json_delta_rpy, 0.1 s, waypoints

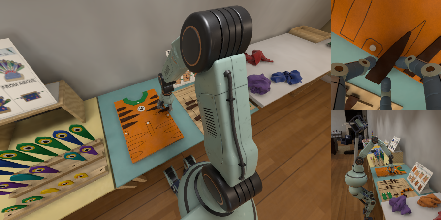R 429 -44 71, 0 -1 -100, 100 4 0, 37, tips 0 -27 147, 23 13 147, -22 13 147. Base. Head -28 55. Camera 39 176 692, 50 -27 -82, -47 -88 0

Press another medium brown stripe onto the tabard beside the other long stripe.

{"arm": {"position": {"x": 22.6, "y": 28.7, "z": -12.4}, "rotation": {"roll": 0.5, "pitch": -0.2, "yaw": -0.8}, "grip": 0.16, "thumb": {"thumb_x": 0.0, "thumb_y": 4.8, "thumb_z": -1.4}, "index": {"index_x": -2.2, "index_y": -3.0, "index_z": -1.0}, "middle": {"middle_x": 4.0, "middle_y": -3.2, "middle_z": -1.7}}, "base": {"forward": 0.1, "left": 0.2, "turn_left": 0.0}, "head": {"pan": 0.2, "tilt": 0.0}}
